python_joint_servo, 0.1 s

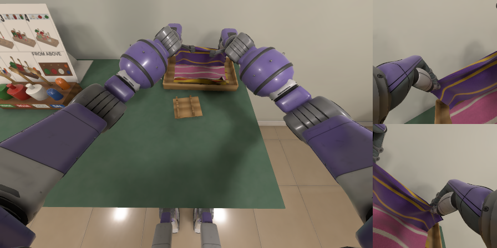R joints 82 26 -50 74 3 -46 54, 762 -165 118, 54 -2 -84, 84 -4 54, 0, tips 14 41 125, 22 51 126, 3 50 127, -12 47 122. L joints 87 8 -49 60 -3 -45 51, 783 37 127, 55 -2 -84, -84 4 -55, 0, tips 17 -40 125, 18 -53 126, 5 -48 126, -13 -47 122. Torso joints 408. Base. Head 0 60. Camera 161 0 451, 50 0 -87, 0 -100 0
right.servo_j([1.432, 0.453, -0.870, 1.294, 0.050, -0.806, 0.934])
right.gripper.move(0.000)
right.move_thumb(0.014, 0.041, 0.125)
right.move_index(0.022, 0.051, 0.126)
right.move_middle(0.003, 0.050, 0.127)
right.move_ring(-0.012, 0.047, 0.122)
left.servo_j([1.512, 0.138, -0.862, 1.047, -0.054, -0.782, 0.891])
left.gripper.move(0.000)
left.move_thumb(0.017, -0.040, 0.125)
left.move_index(0.018, -0.053, 0.126)
left.move_middle(0.005, -0.048, 0.126)
left.move_ring(-0.013, -0.047, 0.122)
torso.move(0.408)
base.move(0.000, 0.000, 0.000)
head.move(0.000, 1.048)

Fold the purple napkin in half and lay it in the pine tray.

right.servo_j([1.399, 0.466, -0.865, 1.328, 0.027, -0.811, 0.951])
right.move_thumb(0.018, 0.072, 0.110)
right.move_index(0.019, 0.032, 0.117)
right.move_middle(0.005, 0.038, 0.120)
right.move_ring(-0.012, 0.046, 0.122)
left.servo_j([1.467, 0.162, -0.860, 1.118, -0.077, -0.807, 0.905])
left.move_thumb(0.019, -0.072, 0.110)
left.move_index(0.020, -0.034, 0.117)
left.move_middle(0.005, -0.038, 0.120)
